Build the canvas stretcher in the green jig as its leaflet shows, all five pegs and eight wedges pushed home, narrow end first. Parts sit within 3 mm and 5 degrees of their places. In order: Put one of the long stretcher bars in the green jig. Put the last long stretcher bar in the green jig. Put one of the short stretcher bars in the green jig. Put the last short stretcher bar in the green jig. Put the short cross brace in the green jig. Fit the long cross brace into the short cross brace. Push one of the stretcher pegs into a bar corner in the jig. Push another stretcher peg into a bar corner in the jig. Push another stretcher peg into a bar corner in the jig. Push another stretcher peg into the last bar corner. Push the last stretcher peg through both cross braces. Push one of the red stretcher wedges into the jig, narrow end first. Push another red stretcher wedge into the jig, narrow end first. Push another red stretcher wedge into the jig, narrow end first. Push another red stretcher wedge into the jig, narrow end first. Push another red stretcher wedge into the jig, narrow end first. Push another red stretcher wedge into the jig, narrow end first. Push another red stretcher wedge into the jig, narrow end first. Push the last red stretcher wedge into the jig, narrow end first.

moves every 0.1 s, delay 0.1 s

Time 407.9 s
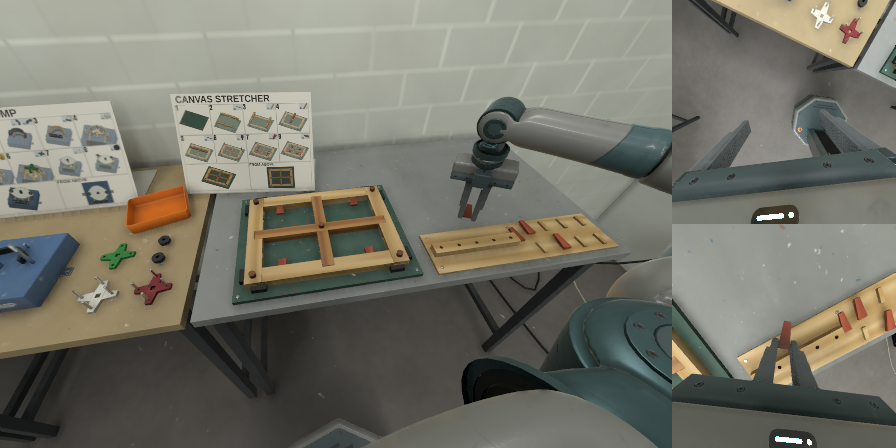C546 R585627380511599502591490461022e640556322 L371569251500600500575500566128e340542182 E475546

R431499503496467496500e454507550
R430498503496466496500e448506550
R430499503495466496500
R430499504495466496500
R430499504495467496500
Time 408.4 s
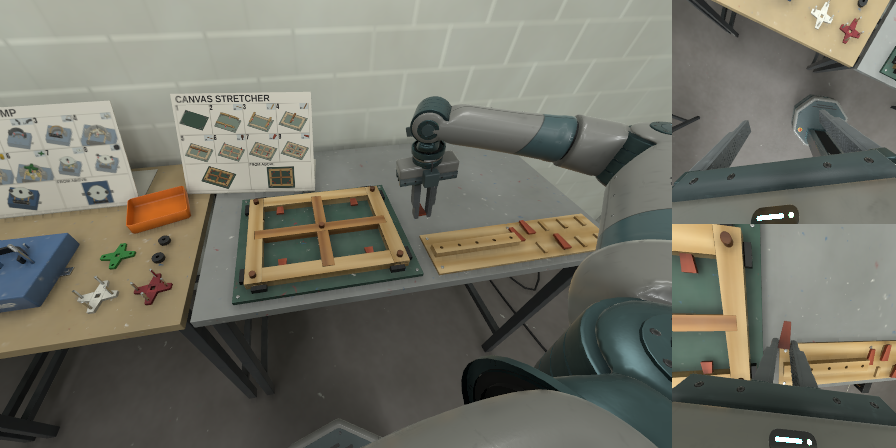C546 R554627382517599503598483511022e620559343 L371569250500600500575500566128e341542182 E475546

R431499503495467496500
R431499503494467495500
R431499503494467495500
R431499503493467495500e427492527
R431498504493467496500e424483523
